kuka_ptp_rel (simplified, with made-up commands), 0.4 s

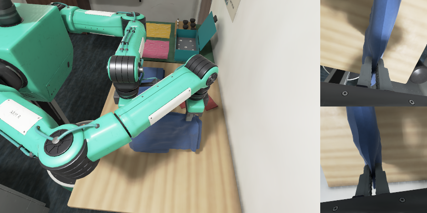R joints 96 29 -85 72 -87 99 38, 713 -192 291, 0 1 -100, -10 100 1, 7. L joints 95 -11 -80 74 91 -100 91, 509 -210 291, 0 0 -100, 9 -100 0, 8. Torso joints 639. Base. Camera 630 -578 804, -4 63 -77, 100 9 3

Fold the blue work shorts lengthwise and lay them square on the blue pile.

R: PTP_REL {A1 1.09, A2 -0.26, A3 0.39, A4 -0.59, A5 0.55, A6 1.18, A7 -0.18}
R: GRIP(4.4)
L: PTP_REL {A1 3.38, A2 0.27, A3 -1.84, A4 -0.53, A5 3.82, A6 1.45, A7 -0.33}
L: GRIP(4.8)
